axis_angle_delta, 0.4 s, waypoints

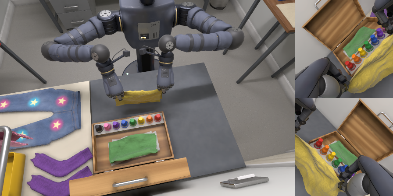R 500 -193 156, 1 0 -100, 97 26 1, 0, tips 14 39 125, 24 49 125, 7 52 126, -10 43 56, -22 42 51. L 493 4 155, 1 0 -100, -98 18 -1, 0, tips 11 -41 124, 19 -47 125, 2 -48 125, -10 -43 56, -22 -42 51. Base. Camera 855 -103 863, -41 5 -91, 14 99 -1

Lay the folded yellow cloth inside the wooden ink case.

right position: 2.7 -1.7 4.7; rotation: 0.32 -0.94 0.05 1.2; thumb: 0.3 2.4 -1.0; index: -0.3 -1.1 -0.5; middle: -0.1 -1.2 -0.6; ring: 0.0 0.0 0.0; little: 0.0 0.0 0.0
left position: 2.6 -1.6 4.7; rotation: -0.40 -0.92 -0.03 1.2; thumb: 0.6 -2.4 -1.0; index: 0.0 1.1 -0.5; middle: 0.3 1.1 -0.6; ring: 0.0 0.0 0.0; little: 0.0 0.0 0.0
base: 0.0 0.0 0.0
